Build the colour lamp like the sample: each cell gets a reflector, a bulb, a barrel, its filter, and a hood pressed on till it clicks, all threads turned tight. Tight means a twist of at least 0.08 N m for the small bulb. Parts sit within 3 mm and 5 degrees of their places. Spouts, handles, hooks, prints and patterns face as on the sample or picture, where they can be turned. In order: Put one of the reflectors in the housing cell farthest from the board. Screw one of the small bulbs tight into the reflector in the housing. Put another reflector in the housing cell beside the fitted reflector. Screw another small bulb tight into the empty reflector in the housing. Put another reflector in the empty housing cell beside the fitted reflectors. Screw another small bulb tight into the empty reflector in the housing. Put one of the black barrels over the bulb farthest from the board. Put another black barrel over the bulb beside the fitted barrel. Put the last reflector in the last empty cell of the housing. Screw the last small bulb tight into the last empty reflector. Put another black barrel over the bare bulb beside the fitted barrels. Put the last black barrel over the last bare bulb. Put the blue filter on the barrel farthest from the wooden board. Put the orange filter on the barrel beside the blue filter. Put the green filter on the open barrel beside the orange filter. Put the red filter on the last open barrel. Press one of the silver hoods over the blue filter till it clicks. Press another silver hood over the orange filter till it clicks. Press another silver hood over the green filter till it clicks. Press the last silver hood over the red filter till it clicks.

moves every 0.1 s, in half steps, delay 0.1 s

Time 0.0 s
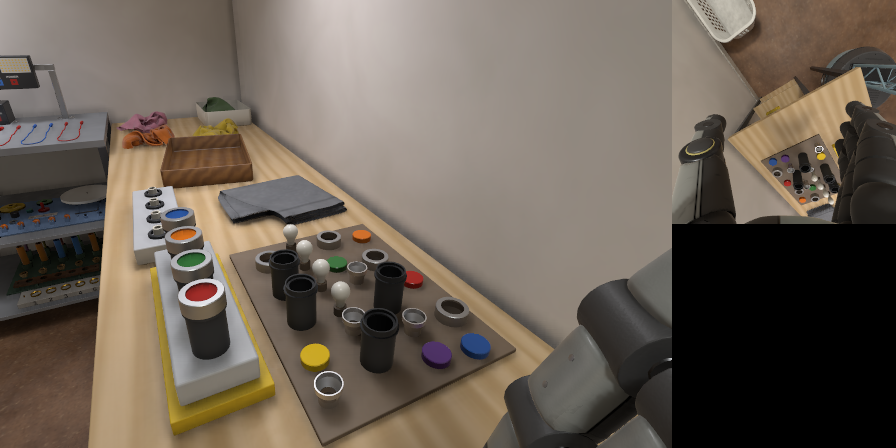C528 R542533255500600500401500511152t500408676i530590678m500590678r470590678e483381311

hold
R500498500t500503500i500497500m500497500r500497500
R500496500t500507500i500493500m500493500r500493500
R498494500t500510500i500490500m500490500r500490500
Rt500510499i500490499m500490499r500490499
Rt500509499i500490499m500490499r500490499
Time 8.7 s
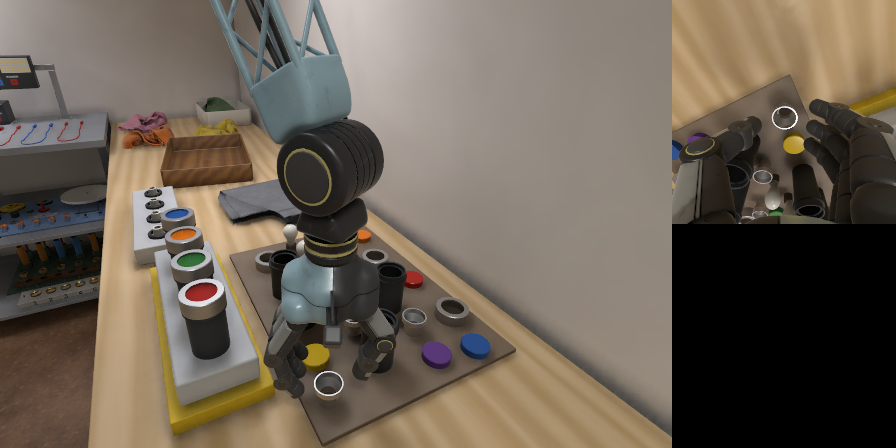C528 R503601335500600500400500502061t500457675i530541678m500541678r470541678e450432361

hold
R500500500
hold
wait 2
R500510500t500503500i500497500m500497500r500497500
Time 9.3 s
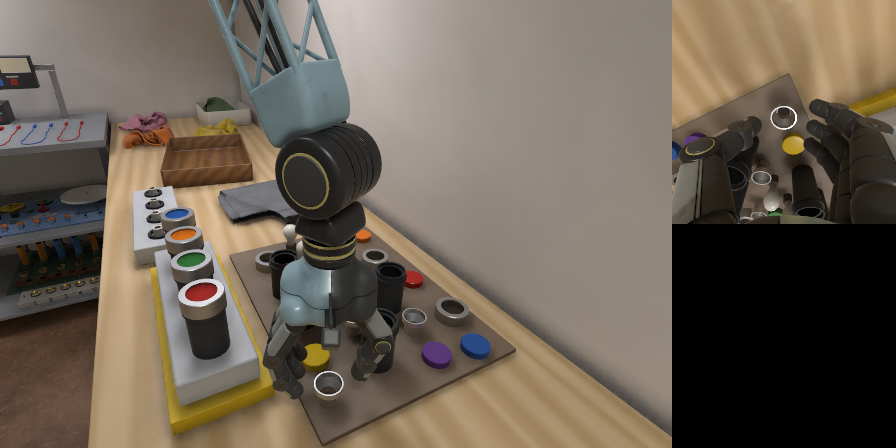C528 R503602336500600500400500502061t500457675i530541678m500541678r470541678e450433360

R500522498t500507500i500493500m500493500r500493500
R500530498t500510500i500490500m500490500r500490500
R500530498t500511500i500489500m500489500r500489500
R500522500t500502500i500499500m500499500r500499500
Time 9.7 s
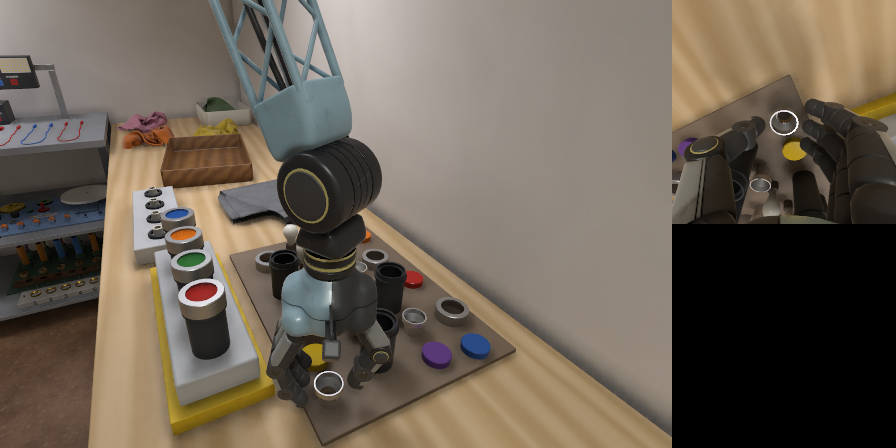C528 R503606335500600500400500502046t500464676i530534678m500534678r470534678e453435360

R500514500t500506499i500497499m500497499r500497499
Rt500501500i500498500m500498500r500498500
Rt500501500i500499500m500499500r500499500
Rt500504499i500498500m500498500r500498500
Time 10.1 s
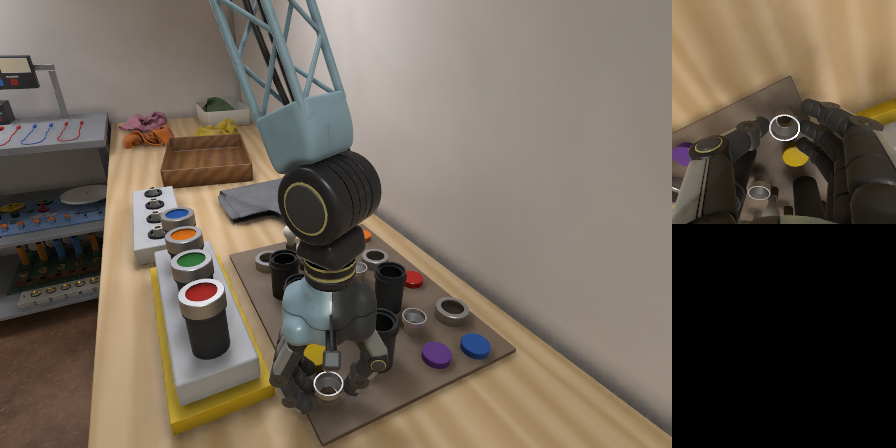C528 R503609335500600500400500502039t500468675i530530678m500531678r470530678e455437360

Rt500508498i500497499m500496499r500497499
Rt500510497i500496499m500495499r500496499
Rm500494499
R500498500t500508498i500496499m500491498r500496499
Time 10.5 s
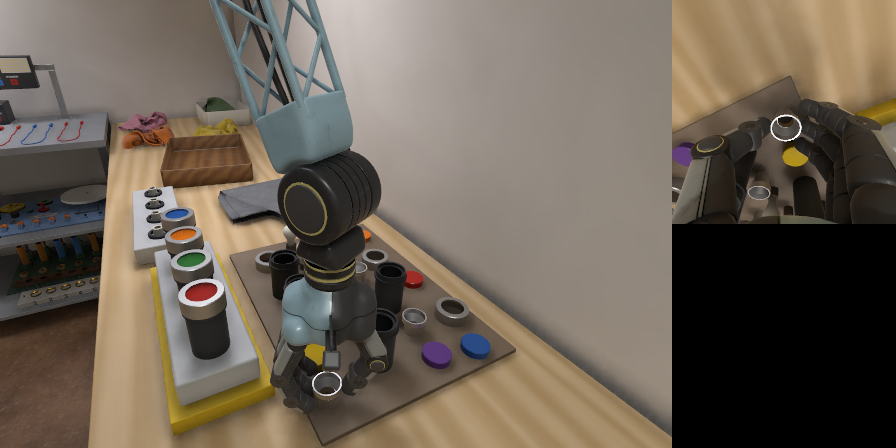C528 R503609335500600500400500502036t500472674i530527677m500531678r470527677e455437360

R500488500m500490498
R498472502i500497500r500497500
R495442507500498500500m500489498e458460505
R489418514e435444508
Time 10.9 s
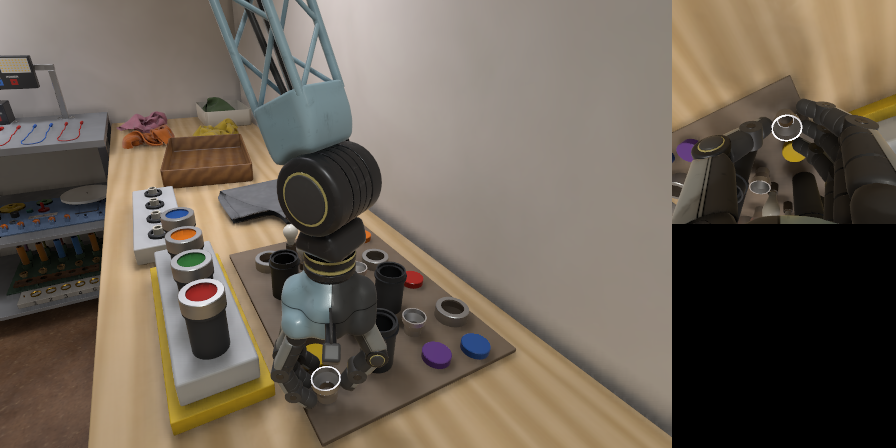C528 R503605335500600500400500502035t500473674i530524676m500532678r470524676e453435360

R477396528500498500500t500507499i500499500m500488497r500499500e410432516
R463390544500496500500e391430519
R452398560498494500500e387434520
R445414569498494502500t500505499m500491498
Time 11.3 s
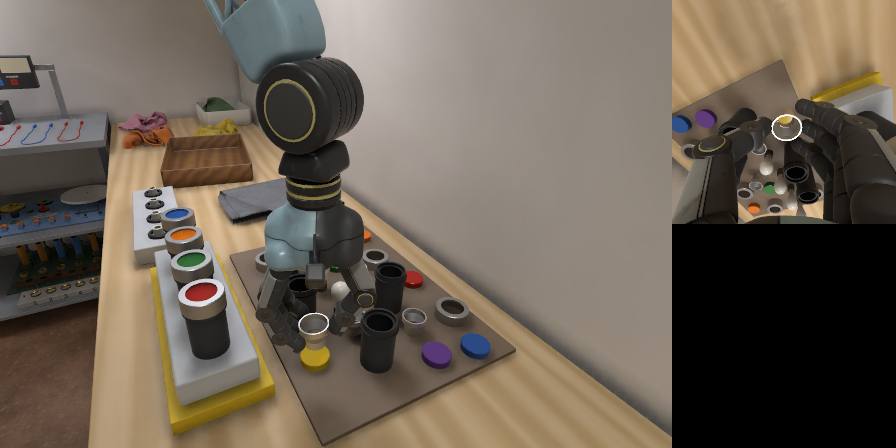C528 R498584342501600501400501499035t500473675i530523677m500532679r470523677e436422362

R439432578500494502500t500503499i500501500m500492498r500501500e402450504
R432444583500494502500t500502500i500502501m500493499r500502501e407456499
R427454588500492500500t500501500i500503501r500503501
R423462596500492500500t500501500
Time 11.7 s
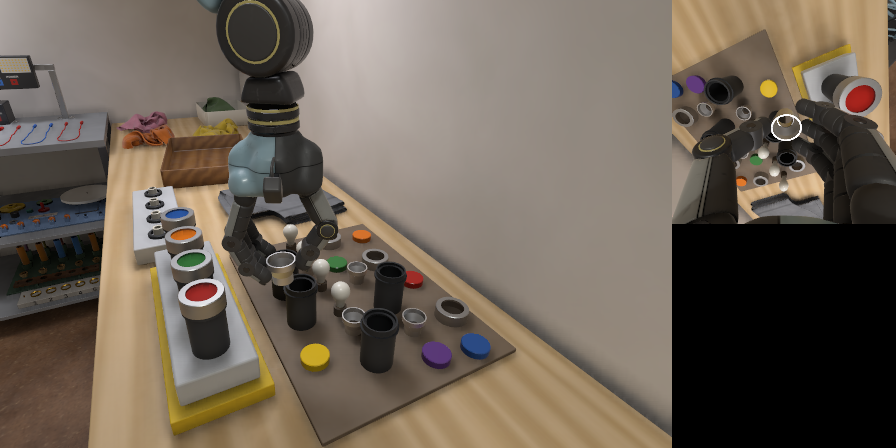C528 R485570358500600500400500495036t500472676i530524677m500531679r470524677e415411363

R418472601500492502500t500501500m500494499
R416478604500492502500t500501500m500495499
R415484606500490502500
R413490608500490500500i500501500m500496499r500501500e435494510
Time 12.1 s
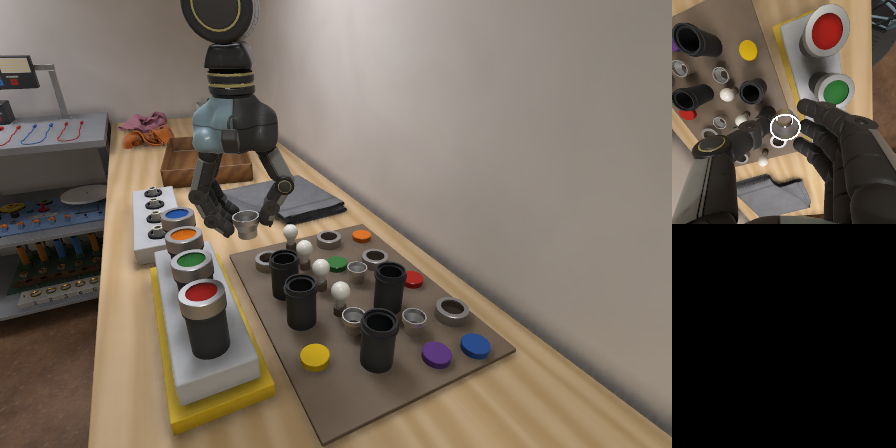C528 R468565379500600500401500489037t500470676i530525678m500530679r470525678e397407365

R413494608502490500500
R413498608502492500500
R413500608500492502500
R411500608500490502500t500503499m500495499
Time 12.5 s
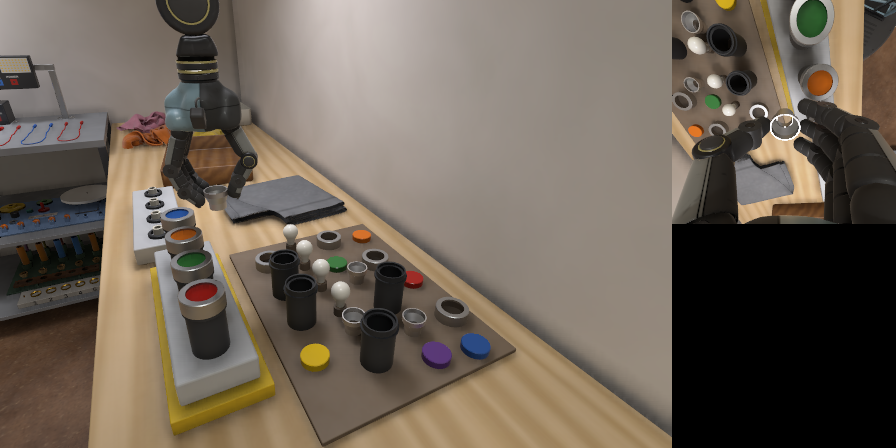C528 R451564401501600500402501483037t500470676i530526678m500530679r470526678e383406369

R413500608502490502500
R413500606502490500500
R413500608502490500500t500503499
R411500608502490500500i500499500m500494498r500499500e455518524
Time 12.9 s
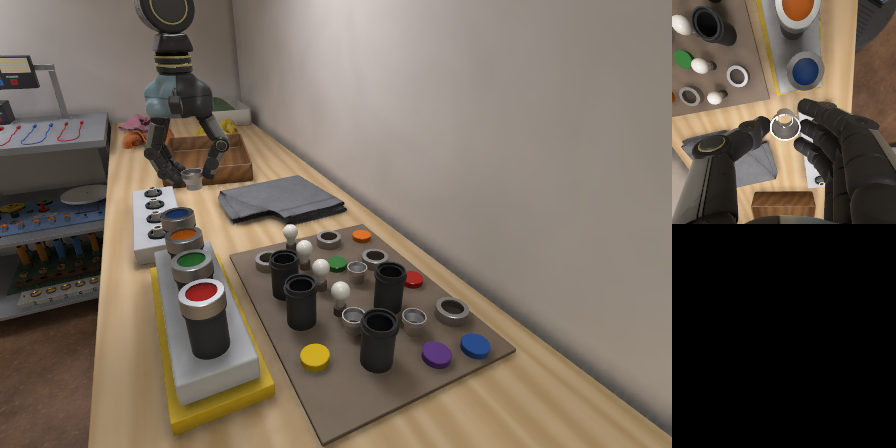C528 R433564423501600499403500476036t500470676i530526678m500530679r470526678e371409375

R413500606502492502500t500504499
R415500606502492502500
R413504608502492500500
R411508608502490500500m500495499
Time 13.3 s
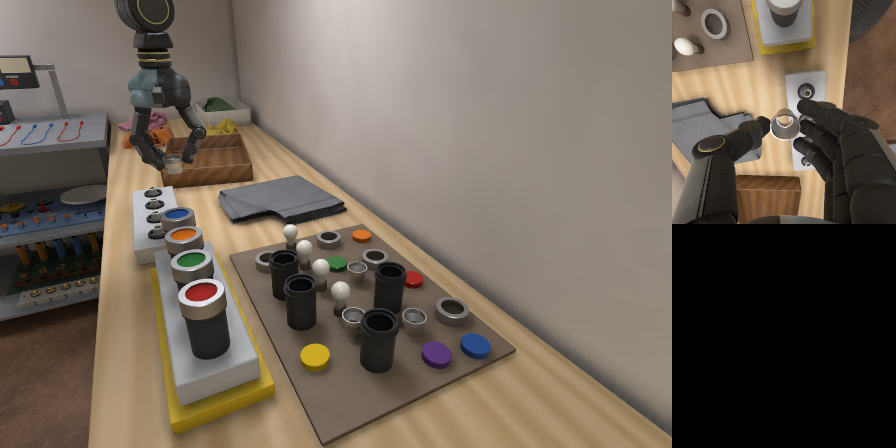C528 R415564446500600499405500470036t500470676i530525678m500530678r470525678e361414381

R413512606502490500500
R415516606502490500500
R413522606502492500500
R414530604502492500500t500503499
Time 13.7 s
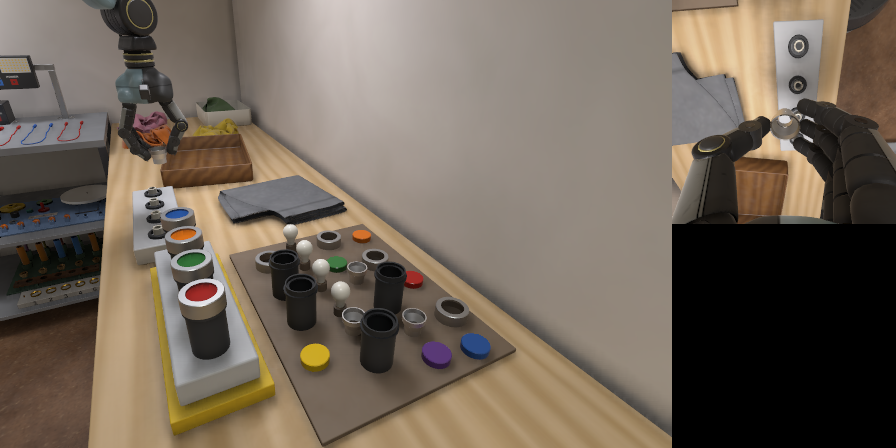C528 R397566468501600500407500463036t500470676i530525678m500530678r470525678e350423390

R420542601502492500500
R424558594502492502500
R436572582502492502500
R455580559t500504499m500494499
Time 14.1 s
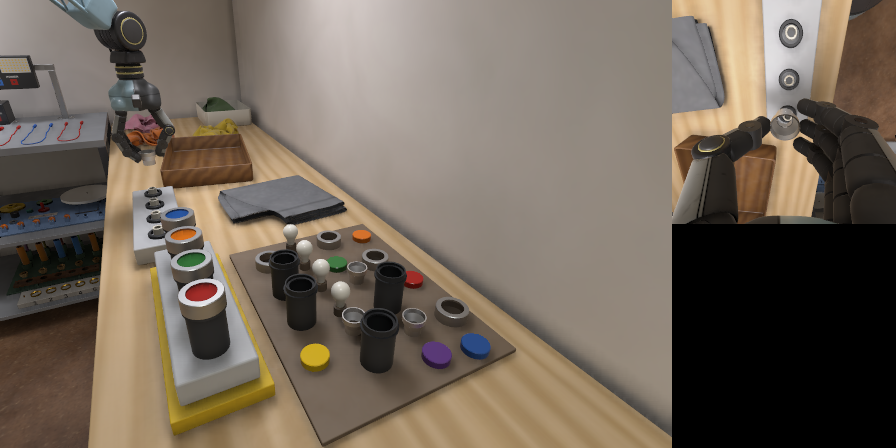C528 R380576488500600499409500458036t500470676i530525678m500530678r470525678e342438401

R473576536502496500500
R491556517
R499534506
hold
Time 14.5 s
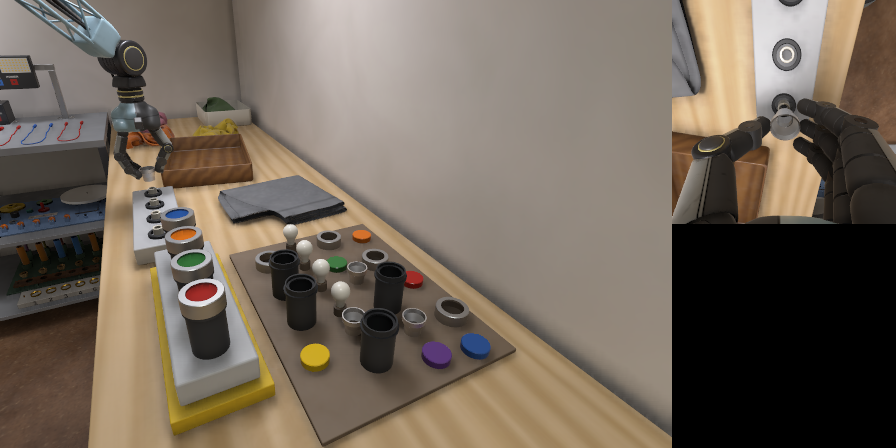C528 R375590495500600499410500456036t500470676i530525678m500530679r470525678e339451409

R500504498m500495499
hold
Rt500503499
hold
hold
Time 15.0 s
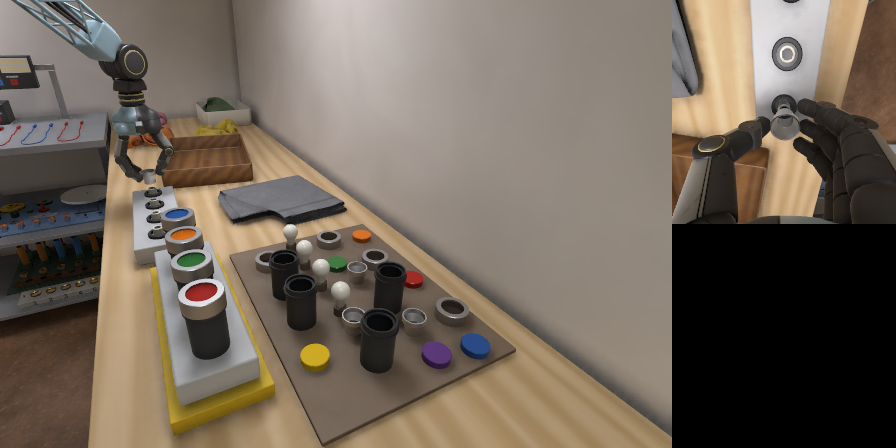C528 R375591495500600500410500456036t500470676i530525678m500530679r470525678e340452410

R505508497
R507518495
R507526495t500504499m500494498
R503528496e509510508
R502526498
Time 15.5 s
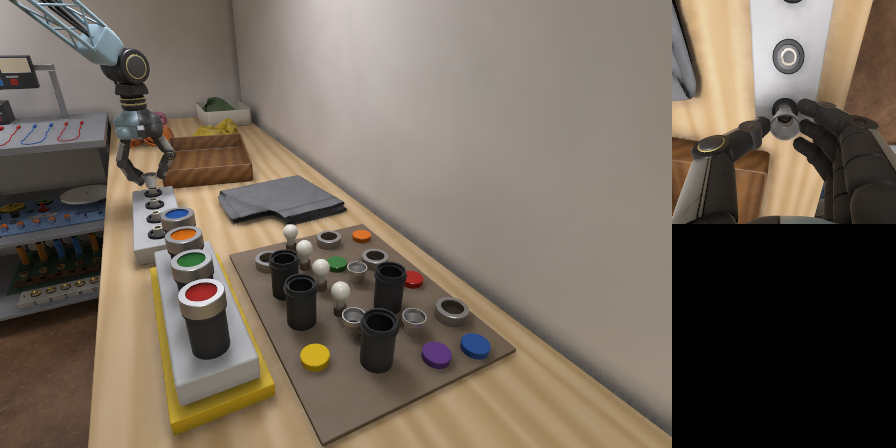C528 R376594494500600500410500456036t500470676i530525678m500530679r470525678e340453411

R502522498
R500518500t500505499
R500514500i500499500m500493499r500499500
hold
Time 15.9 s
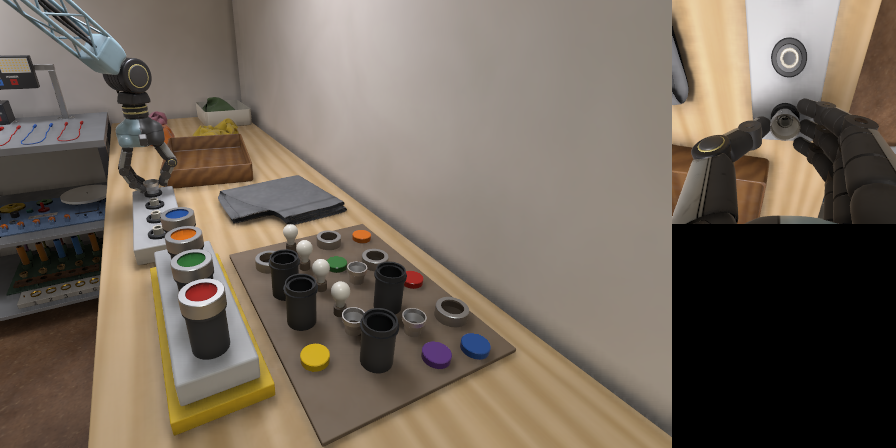C528 R376599494500600500410500456036t500470676i530525678m500530678r470525678e341455413

hold
Rt500504499m500494499
Rt500503499i500501500r500501500
Rt500502500m500495499
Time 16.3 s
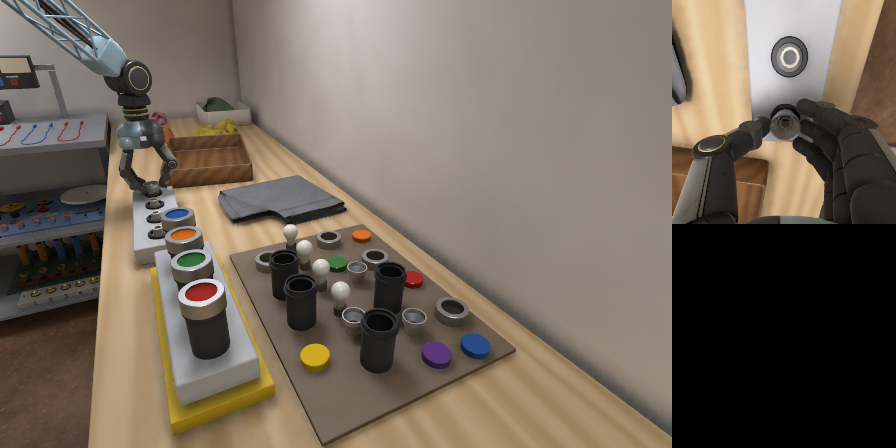C528 R376600494500600500410500456036t500471676i530525677m500530679r470525677e341456413

Rt500501500i500502500r500502500
Ri500501500m500497499r500501500
Rt500501500i500499500m500499500r500499500
R500498500t500500499i500499500m500501500r500499500
Ri500501500r500501500
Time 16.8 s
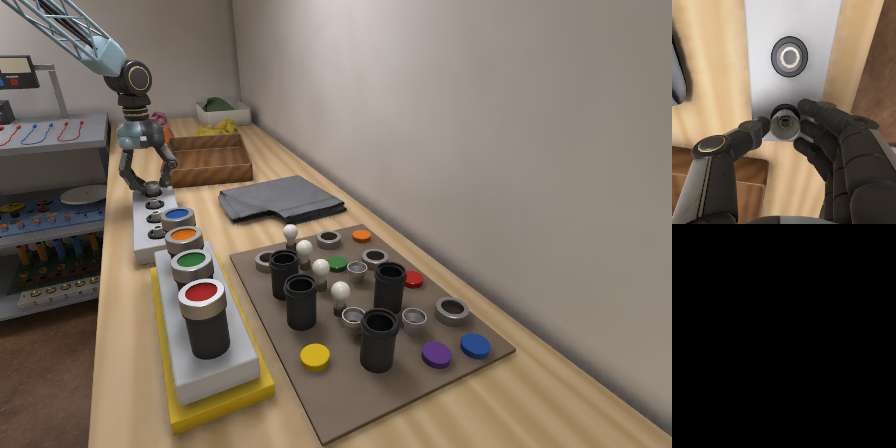C528 R376600494500600500410500456037t500470676i530525677m500531679r470525677e341456413

Rt500499500m500501500
Ri500502500m500501500r500502500
Rt500496500i500503500m500503500r500503500
Rt500493500i500508500m500506500r500508500
